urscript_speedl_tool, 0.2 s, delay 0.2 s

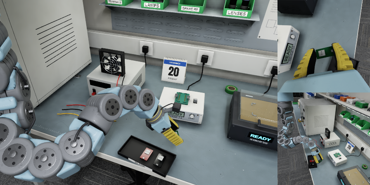R 139 589 550, 63 78 5, 8 0 -100, 51. Base. Camera 672, 0 58 81, 100 0 0

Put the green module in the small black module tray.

speedl(in_tool([-0.044, 0.075, 0.005, 0.09, 0.01, -0.12]), a=5)
rq_move(130)
set_base([0.000, 0.000, 0.00])
